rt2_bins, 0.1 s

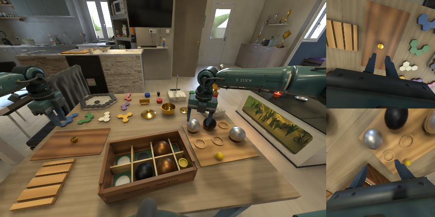R 494 -216 142, -1 0 -100, -41 -91 0, 77. L 550 408 152, 0 1 -100, 100 -2 0, 26. Base. Camera 117 -10 487, 82 -9 -57, -11 -99 0

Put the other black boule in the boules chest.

0 140 109 128 129 129 117 77 128 128 128 128 128 128 195 128 128 128
